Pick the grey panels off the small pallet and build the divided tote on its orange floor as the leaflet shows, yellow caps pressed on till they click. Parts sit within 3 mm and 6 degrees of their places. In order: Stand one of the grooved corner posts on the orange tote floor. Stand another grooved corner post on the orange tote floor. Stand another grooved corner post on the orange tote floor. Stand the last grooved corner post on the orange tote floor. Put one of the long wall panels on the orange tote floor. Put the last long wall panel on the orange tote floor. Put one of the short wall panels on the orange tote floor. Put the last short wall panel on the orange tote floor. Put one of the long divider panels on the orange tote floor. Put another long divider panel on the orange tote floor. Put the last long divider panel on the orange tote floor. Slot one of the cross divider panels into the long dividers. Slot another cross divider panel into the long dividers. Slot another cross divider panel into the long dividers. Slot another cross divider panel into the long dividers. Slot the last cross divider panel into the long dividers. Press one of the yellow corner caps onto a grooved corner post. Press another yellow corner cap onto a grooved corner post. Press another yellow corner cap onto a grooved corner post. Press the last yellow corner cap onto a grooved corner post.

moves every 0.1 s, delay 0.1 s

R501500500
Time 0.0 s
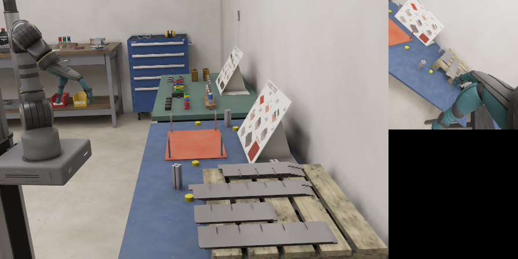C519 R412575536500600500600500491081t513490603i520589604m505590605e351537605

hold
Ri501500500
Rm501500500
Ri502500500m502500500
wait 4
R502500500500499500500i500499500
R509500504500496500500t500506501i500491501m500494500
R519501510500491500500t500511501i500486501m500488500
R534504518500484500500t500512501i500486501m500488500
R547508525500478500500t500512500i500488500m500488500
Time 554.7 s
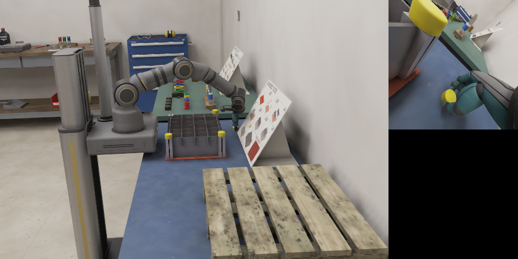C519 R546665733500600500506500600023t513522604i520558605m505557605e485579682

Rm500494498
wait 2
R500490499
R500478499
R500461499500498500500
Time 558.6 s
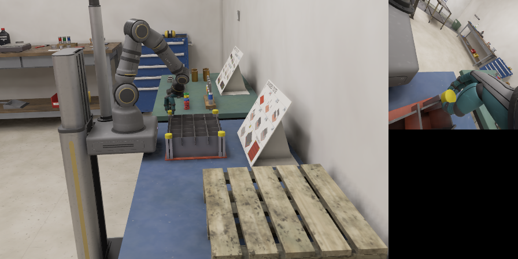C519 R466640726501600499440502580023t513521604i520557605m505557605e441537672

hold
R500503499t501515496i499491498m500493498
R500505499t502524492i499487496m499489496
R500508499t502525491i499486496m499488495
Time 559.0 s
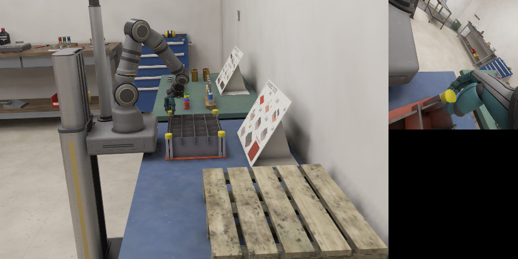C519 R466640726501600499441502580023t512521604i520557605m505557605e441537672

R501508500t503526491i498486496
R501509499
R501509500
R501508499
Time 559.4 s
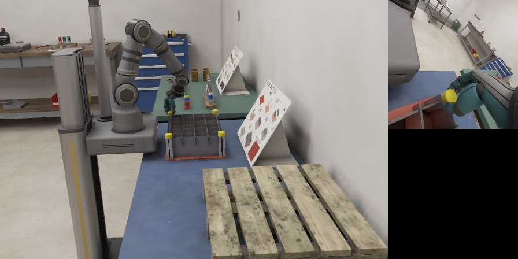C519 R466642726501600499440501580022t512522604i520556605m504556604e443538673

hold
R501504499
R501501499
R501498499
R501496499
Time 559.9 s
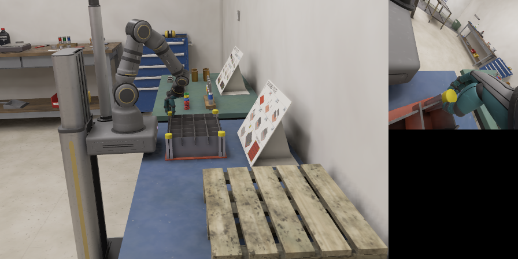C519 R466642726501600499440501580022t512522604i520556605m504555604e443538673

hold
R501497499
hold
hold
R500500499
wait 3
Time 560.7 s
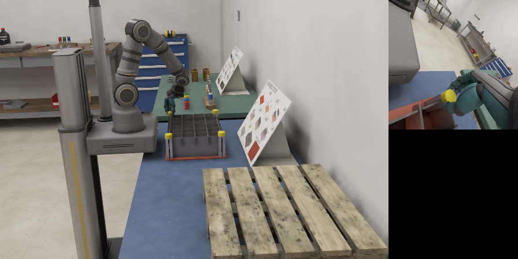C519 R466641726501600499440501580024t512521605i520558605m504557605e442538672

R501499499t503522492i498488496m500490496
Rt501510498i499495499m500496499
Rt500499500i500501500m500501500
Rt500499500
Rt500499500i500502500m500501500
Rt500498500i500502500m500502500
Rt500495500i500504500m500504500
Rt501491500i500508500m500510500
Rt501493500i500506500m501507500
Rt501496500
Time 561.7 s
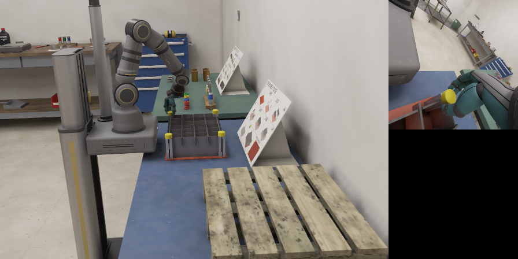C519 R466641726501600499441502580034t512516605i520563605m505562605e442538672

hold
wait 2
R500494499
R500487500
R501478499
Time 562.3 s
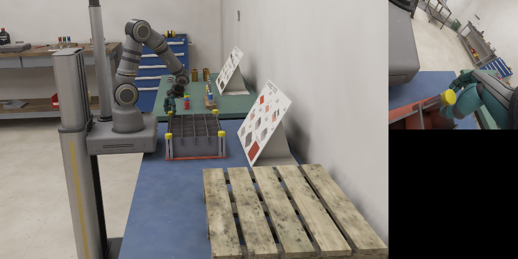C519 R466641726501600499441502580042t512512605i520566605m505567605e442538672

R501472499
R501473499
R500477499
R500485500
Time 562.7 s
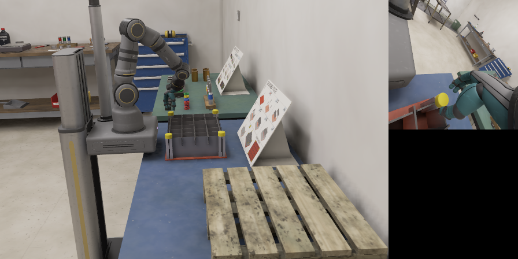C519 R466633726502600499441502580042t512512605i520566605m505567605e436536670

hold
hold
R501499499
hold
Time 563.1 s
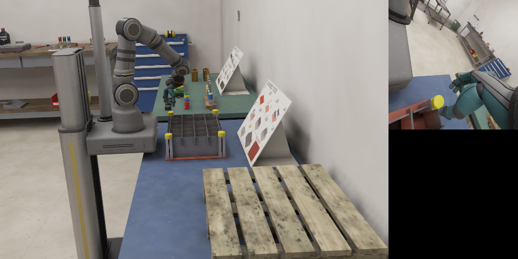C519 R466630726501600499441502580042t512512605i520566605m505567605e433536670

hold
R502489499500502501500t500496500i500504500m500504501
R503477497499505501500t500491500i500510500m500509501
R507459493499510501500t500486500i500515500m500514500
R511445488498515502500t500487500i500512500m500513500
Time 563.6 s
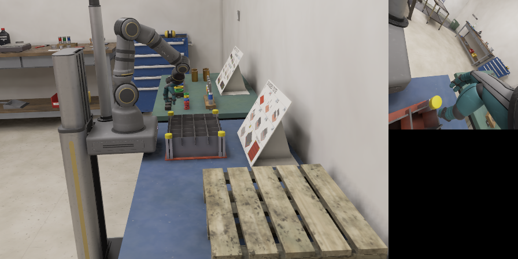C519 R467624725501600498444502583058t512504605i520576606m506575606e429535668

R517434481498518502500i500507500
R523431475498519503500
R529431468497520503500
R534434463497521503500
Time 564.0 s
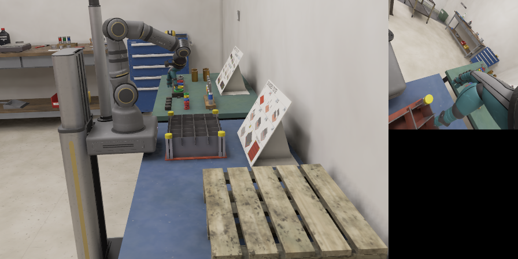C519 R473602718498600497462502593075t512496605i520583606m506583606e419535665

R538439458497522503500
R541443454497524503500
R544450450497525504500
R547456448497527504500
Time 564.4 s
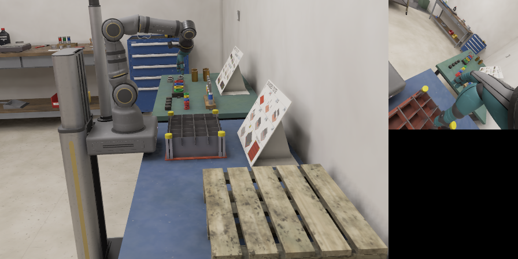C519 R484585707494600495484504599075t512496605i520583606m506583606e418535665

R548466447496528504500
R546475449496528504500
R538485457497524503500
R529492468498519502500
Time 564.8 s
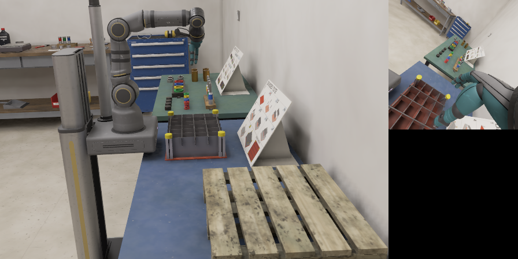C519 R498574690488599494514508599075t512496605i520583606m506583606e425535665

R517497480
hold
R504500496499502500500
hold
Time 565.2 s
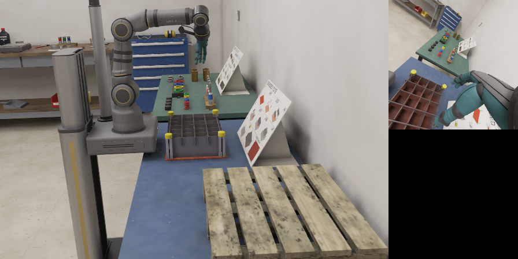C519 R504573684486599494526509596075t512496605i520583606m506583606e429535664

hold
hold
R500500500
hold
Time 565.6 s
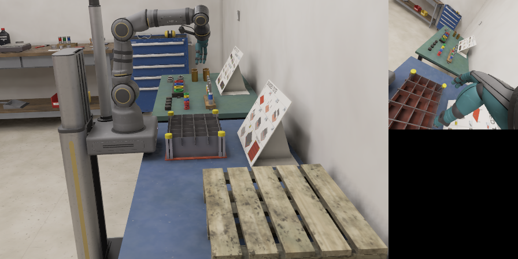C519 R504573683486599494527510596075t512496605i520583606m506583606e430535664

hold
hold
hold
hold
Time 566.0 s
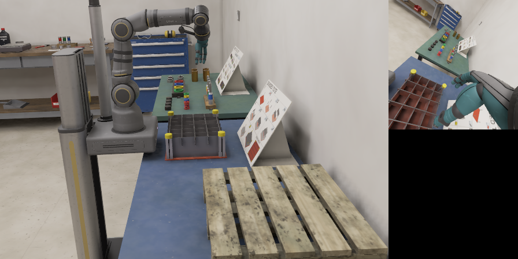C519 R504573684486599494527510596075t512496605i520583606m506583606e429535664

done
